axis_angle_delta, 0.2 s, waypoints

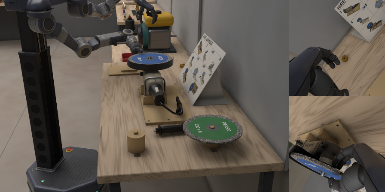R 512 58 183, 62 -74 26, 21 -16 -96, 26, tips 15 26 124, 24 68 125, 7 68 125, -10 40 64, -22 39 58. L 462 381 301, -1 1 -100, -100 0 1, 58, tips 15 -10 124, 24 -83 125, 6 -83 125, -10 -40 66, -21 -39 60. Base. Camera 1011 -1743 738, -24 89 -39, 97 25 -2

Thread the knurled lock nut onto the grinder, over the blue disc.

right position: -0.3 0.3 0.0; gripper: 2.6; thumb: 0.0 0.0 -0.1; index: 0.0 0.0 0.0; middle: 0.0 -0.1 0.0; ring: 0.0 0.0 0.2; little: 0.1 0.0 0.1
left position: 0.3 0.1 -0.2; rotation: 0.98 -0.16 -0.06 0.1; gripper: 6.1; thumb: 0.0 0.2 0.0; index: 0.0 -0.3 0.0; middle: 0.0 -0.3 0.0; ring: 0.0 0.0 0.0; little: 0.0 0.0 0.0
base: 0.0 0.0 0.0
